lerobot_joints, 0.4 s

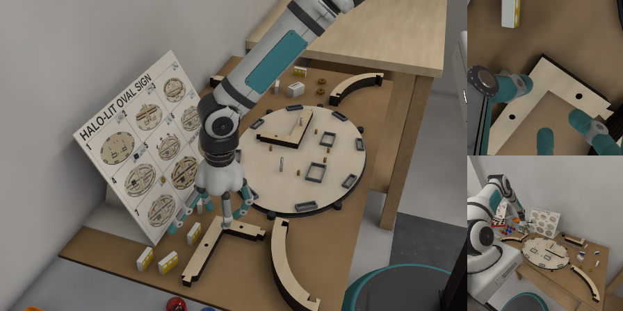R joints -30 64 74 0 43 -127, 607 329 65, 0 -1 -100, -91 40 -1, 49, tips 0 -32 147, 113 -36 129, 19 26 147, -19 27 146, -113 -36 129. Torso joints 858. Base. Camera 377 1045 786, 22 -77 -60, -96 -27 -1
{"j1.pos": -29.7, "j2.pos": 63.7, "j3.pos": 73.7, "j4.pos": 0.3, "j5.pos": 42.7, "j6.pos": -126.8, "grip.pos": 31, "thumb_x.pos": 0.0, "thumb_y.pos": -32.4, "thumb_z.pos": 146.8, "index_x.pos": 113.0, "index_y.pos": -36.5, "index_z.pos": 129.1, "middle_x.pos": 19.2, "middle_y.pos": 26.1, "middle_z.pos": 146.6, "ring_x.pos": -19.3, "ring_y.pos": 26.7, "ring_z.pos": 146.4, "little_x.pos": -113.0, "little_y.pos": -36.5, "little_z.pos": 129.1, "t1.pos": 858.1, "forward.pos": 0.0, "left.pos": 0.0, "turn_left.pos": 0.0}

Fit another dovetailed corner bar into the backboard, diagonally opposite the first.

{"j1.pos": -33.8, "j2.pos": 72.6, "j3.pos": 57.7, "j4.pos": 0.5, "j5.pos": 49.0, "j6.pos": -139.6, "grip.pos": 31, "thumb_x.pos": 0.0, "thumb_y.pos": -32.5, "thumb_z.pos": 146.8, "index_x.pos": 113.1, "index_y.pos": -36.4, "index_z.pos": 129.2, "middle_x.pos": 18.9, "middle_y.pos": 26.7, "middle_z.pos": 146.7, "ring_x.pos": -19.1, "ring_y.pos": 26.4, "ring_z.pos": 146.3, "little_x.pos": -113.1, "little_y.pos": -36.4, "little_z.pos": 129.2, "t1.pos": 858.2, "forward.pos": 0.0, "left.pos": 0.0, "turn_left.pos": 0.0}
